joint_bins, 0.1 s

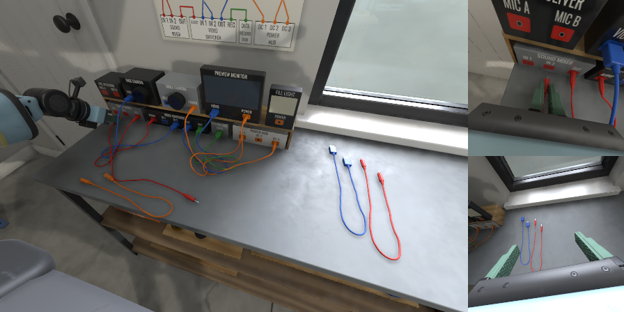R joints 129 79 -63 129 81 -79 42, 505 -343 264, 69 11 -71, 15 -99 -1, 110. L joints 116 74 -93 71 94 -34 -5, 651 604 30, 70 0 -72, -1 -100 0, 10. Torso joints 273. Base. Head 17 46. Camera 231 24 430, 67 21 -72, 29 -96 0

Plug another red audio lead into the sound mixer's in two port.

128 128 128 128 128 128 128 255 128 127 129 125 131 126 125 0 128 128 128 128 128 128
